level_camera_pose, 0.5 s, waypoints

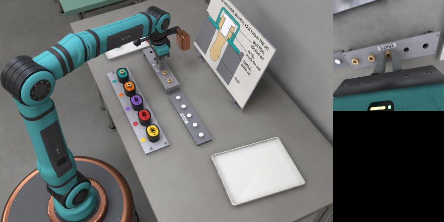R -69 1101 1153, 0 100 0, -41 0 91, 17. Camera 2003, -3 78 63, 100 4 0
R483775538500600500459500591017

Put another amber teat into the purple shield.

R482764536500600500459500591000
